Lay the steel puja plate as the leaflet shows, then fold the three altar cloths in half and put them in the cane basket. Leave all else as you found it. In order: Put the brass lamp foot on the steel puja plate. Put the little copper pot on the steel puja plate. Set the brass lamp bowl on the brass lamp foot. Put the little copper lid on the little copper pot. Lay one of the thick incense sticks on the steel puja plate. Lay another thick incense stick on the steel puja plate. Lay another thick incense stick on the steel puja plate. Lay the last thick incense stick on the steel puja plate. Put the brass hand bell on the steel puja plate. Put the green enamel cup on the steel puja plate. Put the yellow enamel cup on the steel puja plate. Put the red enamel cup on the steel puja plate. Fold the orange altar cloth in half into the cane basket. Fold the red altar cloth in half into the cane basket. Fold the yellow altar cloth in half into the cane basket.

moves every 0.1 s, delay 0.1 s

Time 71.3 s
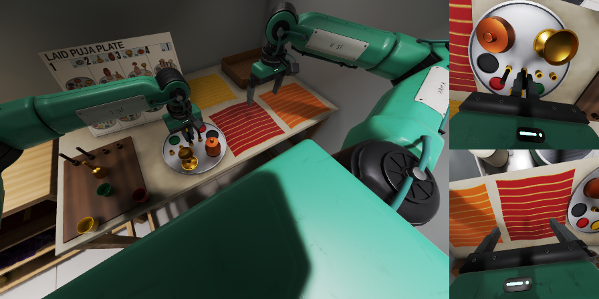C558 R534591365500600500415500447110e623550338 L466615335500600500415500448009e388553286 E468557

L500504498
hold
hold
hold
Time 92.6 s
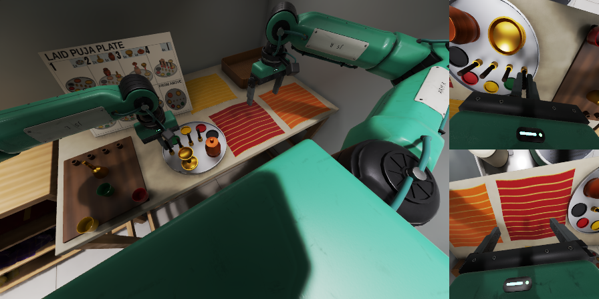C558 R534591365500600500415500447110e623550338 L450614325500600500415500448009e373555273 E468557

L499508499
hold
L500501499
hold
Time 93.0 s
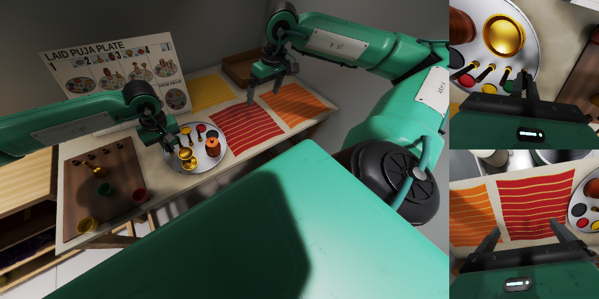C557 R534591365500600500415500447110e623550338 L449616325500600500415500448009e373556273 E468557

hold
L500500499500500500516
L500499499
hold
hold
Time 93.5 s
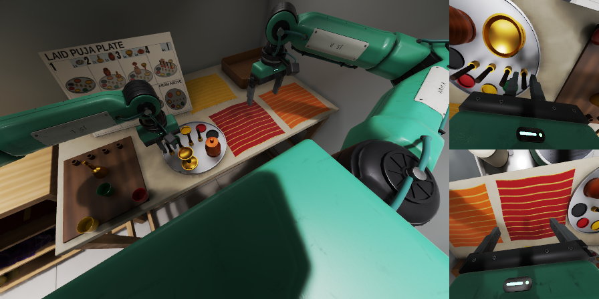C558 R534591365500600500415500447110e623550338 L449616325500600500415500448025e373556273 E468557

hold
hold
L500491499
L500482499e500487500
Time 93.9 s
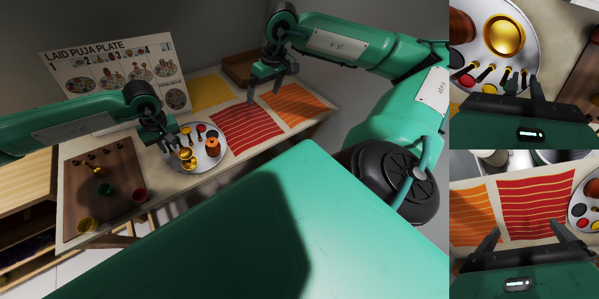C558 R534591365500600500415500447110e623550338 L450615325500600500415500448025e373555273 E468557

L499474498
L497471497500500500504
L485471493
L471473489500500500505
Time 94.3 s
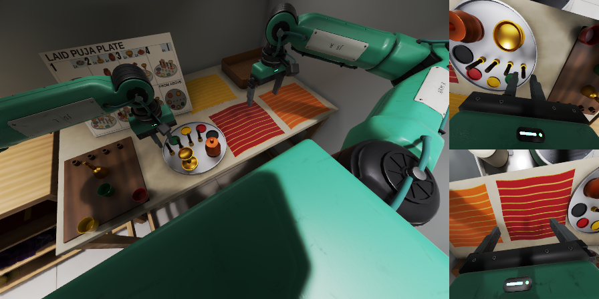C558 R534592365500600500415500447110e623550338 L447603324500600500415500448029e371549271 E468557

L463481486
L462489485
L460494485
L459495485
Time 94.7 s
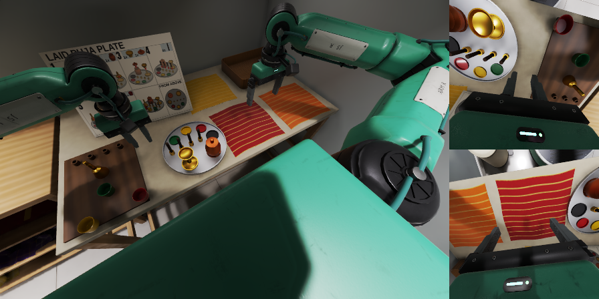C558 R534592365500600500415500447110e623550338 L428597317500600500415500448031e361547257 E468557

L458496484
L457496484500500500503
L458497484e483500463
L458498484e485499463
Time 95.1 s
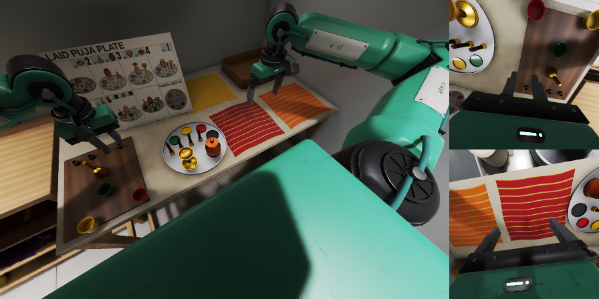C557 R535591365500600500415500447110e623550338 L410596311500600500415500448034e352547241 E468557

L460498484
L462500485
L467511486
L473521488
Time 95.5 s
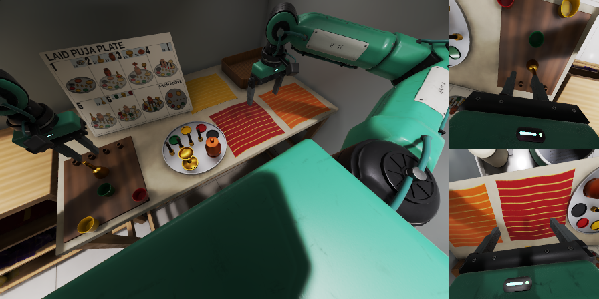C557 R534591365500600500415500447110e623550338 L396598306500600500415500448034e347549227 E468557

L484527493
L495527497
L500523499
L500516500
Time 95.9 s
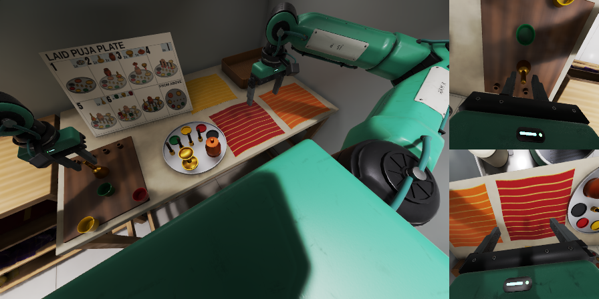C557 R534591365500600500415500447110e623550338 L392609304500600500415500448034e346554223 E468557

L500508499
hold
L500499499
hold
L500499500500500500493
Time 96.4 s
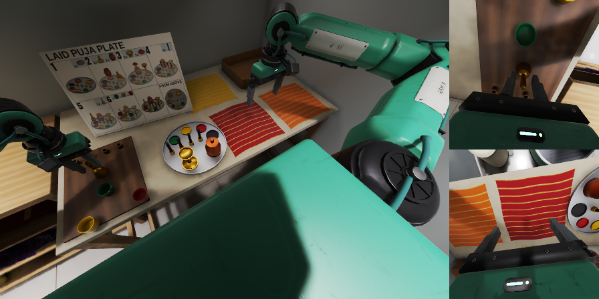C557 R534591365500600500415500447110e623550338 L392611304500600500415500448034e346555223 E468557

hold
L501499499500500500495
L501499499
hold
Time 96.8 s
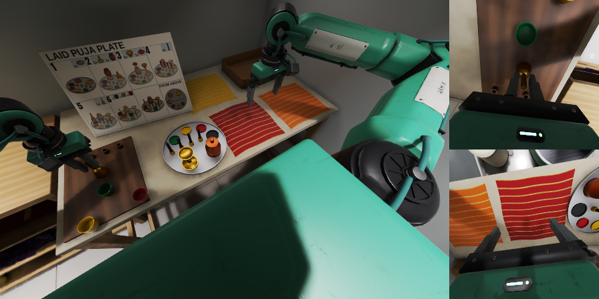C557 R534591365500600500415500447110e623550338 L392611304500600500415500448022e346555223 E468557

L500499499501500500493
hold
L500500499500500500494
hold
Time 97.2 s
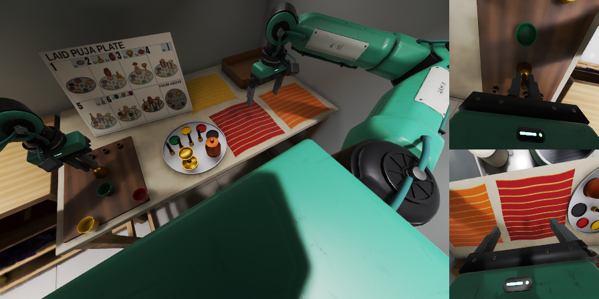C557 R534591365500600500415500447110e623550338 L392611304500600500415500448012e346555223 E468557

L500500499500500500496
hold
L500500499500500500496
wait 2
L500492499
L500484500
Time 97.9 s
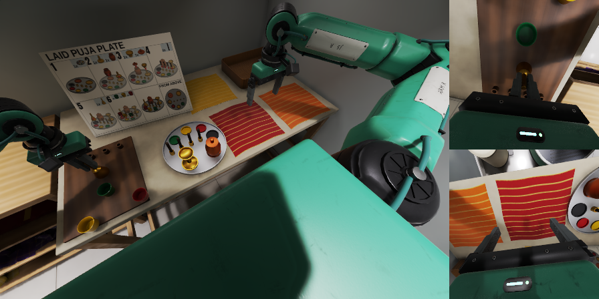C557 R534591365500600500415500447110e623550338 L392611304500600500415500448011e346555223 E468557

L503480503e501488505
L509480507
L520482516
L530486525
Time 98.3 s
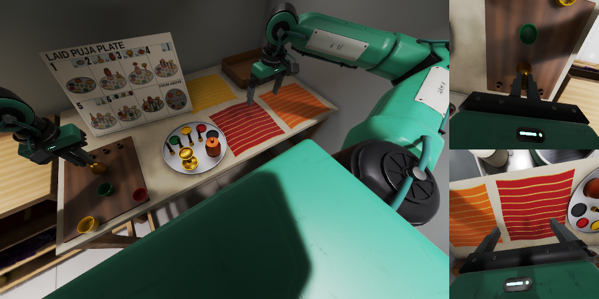C557 R535591365500600500415500447110e623550338 L396602308500600500415500448011e348551229 E468557

L533491526
L533496523
L533498521
L533499520
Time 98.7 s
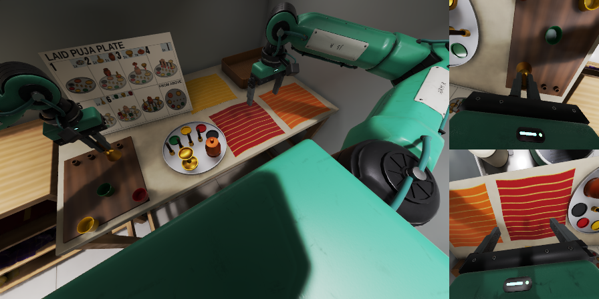C557 R534591365500600500415500447110e623550338 L409600318500600500415500448011e354549246 E468557

L532499520
L533499521e520498534
L533499521e521497533
L534499520e523496532
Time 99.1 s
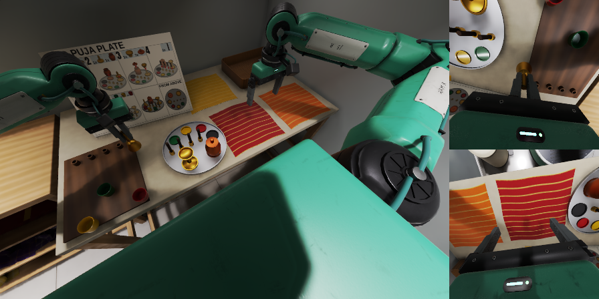C558 R534592365500600500415500447110e623550338 L425601329500600500415500448011e362549260 E468557

L534499520
L533499520
L533498520
L534499520
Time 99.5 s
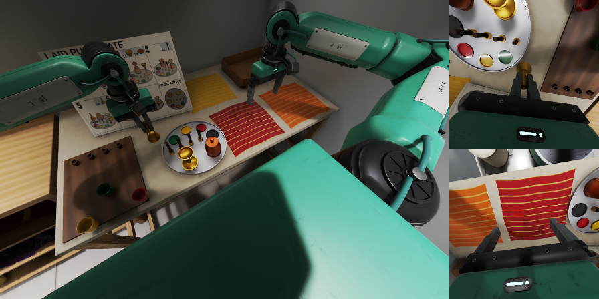C558 R534591365500600500415500447110e623550338 L440600338500600500415500448011e373547273 E468557

L534499520
L534499520
L534499519
L535499519
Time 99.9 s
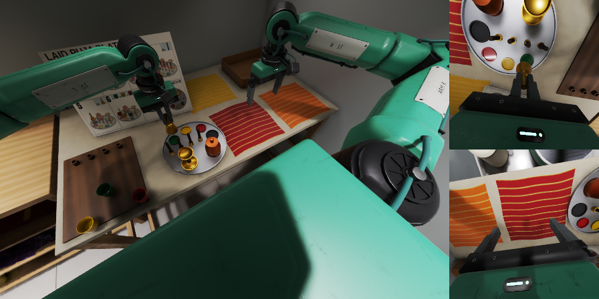C558 R534591365500600500415500447110e623550338 L454600347500600500415500448011e386547284 E468557

L537500518
L539500515
L537501511
L535501506
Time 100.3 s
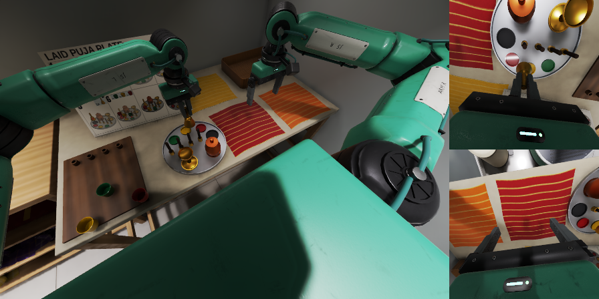C558 R534591365500600500415500447110e623550338 L471601354500600500415500448011e401547293 E468557

L534503494
L534505483
L526507480
L516510483
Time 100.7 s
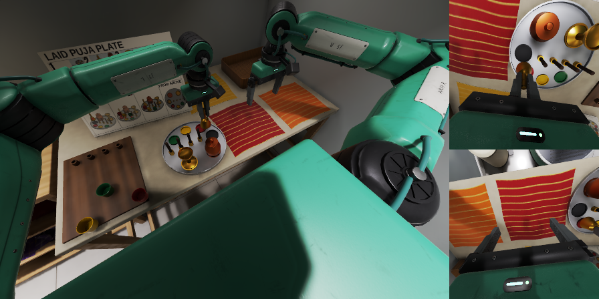C558 R534591365500600500415500447110e622550338 L485603350500600500415500448011e409549297 E468557

L506511489
L502511493
L500506496
hold
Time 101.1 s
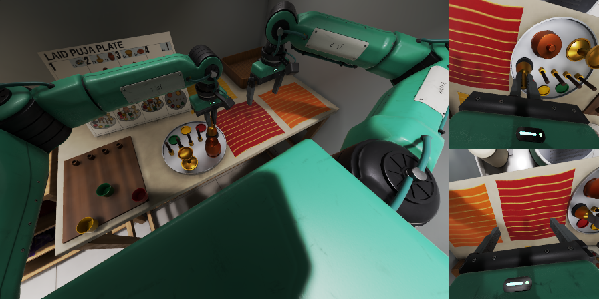C558 R534591365500600500415500447110e623550338 L487608347500600500415500448011e409551297 E468557

hold
L499500498
L499502499
L499503499
L499502499
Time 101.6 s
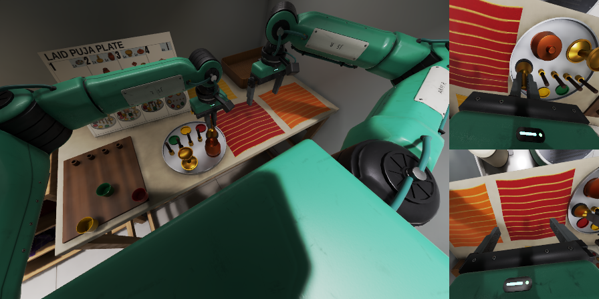C558 R534591365500600500415500447110e623550338 L487609347500600500415500448011e409552297 E468557

hold
hold
hold
L500500498
L500501498
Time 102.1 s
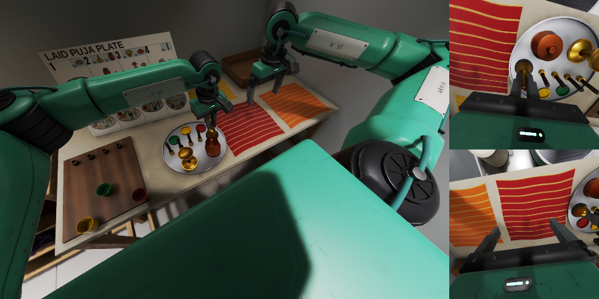C558 R534591365500600500415500447110e623550338 L486610347500600500415500448011e408552297 E468557

L500502499
L500501499
L500500499
hold
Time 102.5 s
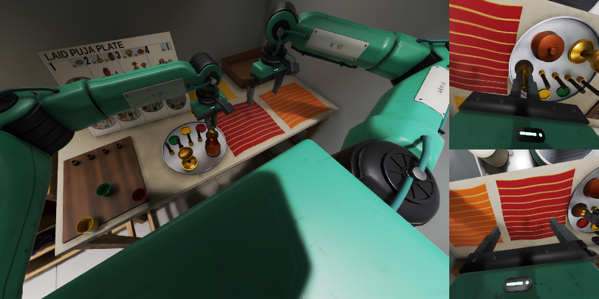C558 R534591365500600500415500447110e623550338 L487611347500600500415500448011e409553297 E468557

hold
L499500498
L499501498
L500502499
L500502499
hold
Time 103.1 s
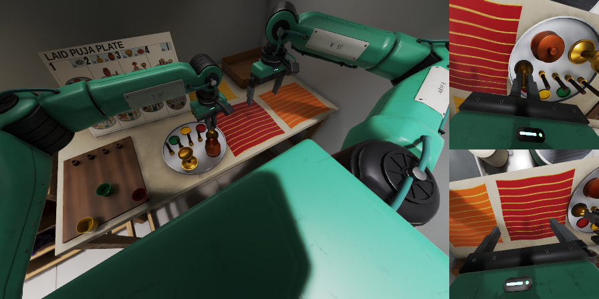C558 R534591365500600500415500447110e623550338 L487612347500600500415500448011e409553297 E468557

hold
hold
hold
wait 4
L500501499500500500519
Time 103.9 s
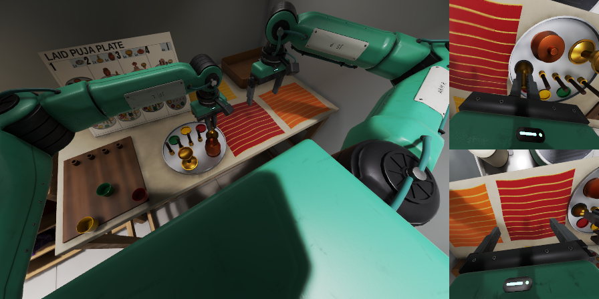C558 R534591365500600500415500447110e623550338 L487612347500600501415500448011e409553297 E468557

L500500499
hold
hold
hold
hold
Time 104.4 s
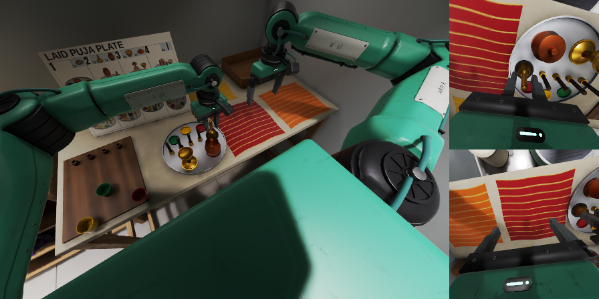C558 R534591365500600500415500447110e623550338 L487612347500600500415500448030e409553297 E468557

L499491499
L499481499
L499474498
L497472497500500500508
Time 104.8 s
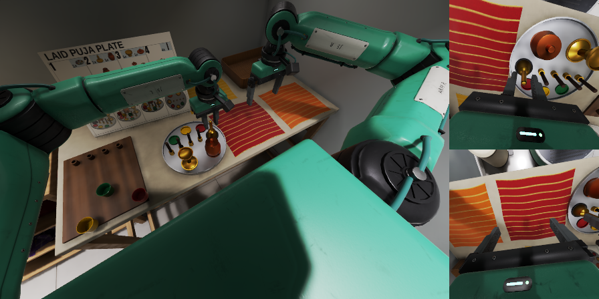C558 R534591365500600500415500447110e623550338 L486604347500600500415500448030e408549296 E468557

L483473491
L469477485500500500512
L463486480
L464494477500500500503
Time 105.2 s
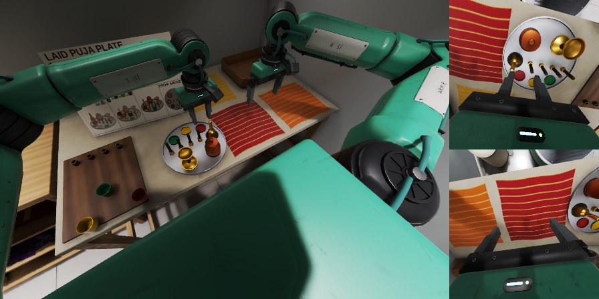C558 R534591365500600500415500447110e623550338 L474596340500600501415500448045e398545291 E468557

L466499475
L466500474499500500503
L466501472
L466501471500500500503
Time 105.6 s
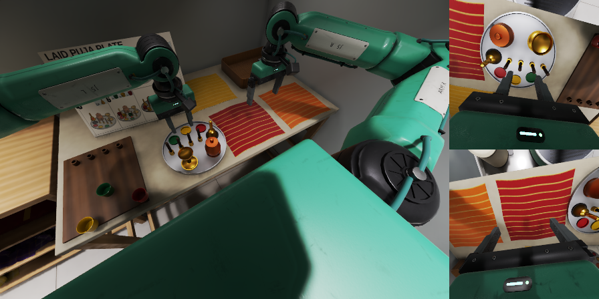C558 R534591365500600500415500447110e623550338 L459596329500600500415500448051e382545281 E468557

L465501471
L465501471500500500503
L466502471
L466502472
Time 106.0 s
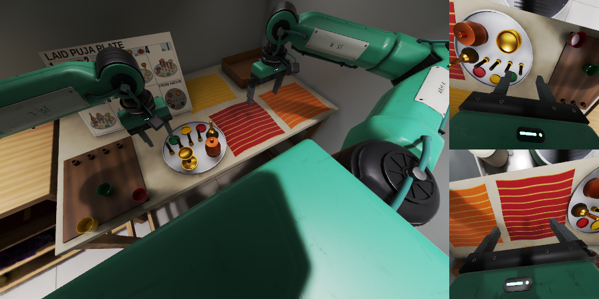C558 R534591365500600500415500447110e623550338 L446597318500600501415501448054e368547268 E468557

L465502472e474501465
L464503472499500500503
L463503472
L462504472
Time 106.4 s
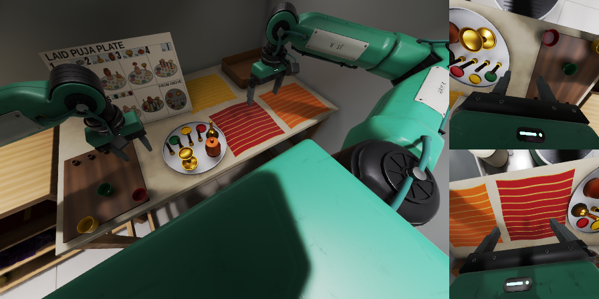C557 R534591365500600500415500447110e623550338 L430599307500600500415501448057e356549251 E468557

L462505472
L464507473
L467508475e486504458
L469510476500500501503e489504460
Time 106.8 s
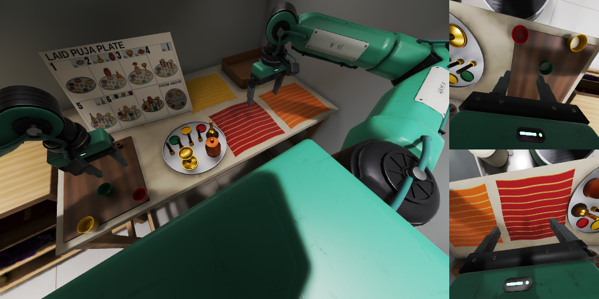C557 R535592365500600500415500447110e623550338 L415602295500600500415500448057e348552231 E468557

L474517478e491507463
L479524482
L487527488
L494527495
